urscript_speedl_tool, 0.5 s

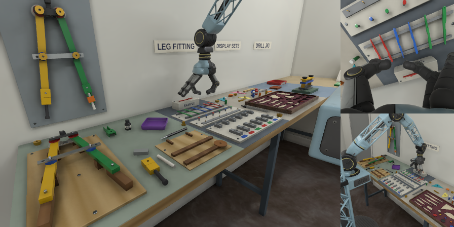R 172 214 926, 0 100 0, -97 0 -24, 28, tips 0 -27 158, 30 125 157, 0 25 160, -30 123 158. Camera 297, -1 33 95, 100 4 0

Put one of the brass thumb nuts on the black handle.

speedl(in_tool([-0.144, -0.201, 0.009, -0.01, -0.01, 0.73]), a=5)
rq_move(208)
set_thumb([0.000, 0.000, 0.000])
set_index([0.000, 0.000, 0.000])
set_middle([0.000, 0.000, 0.000])
set_ring([0.000, 0.000, 0.000])
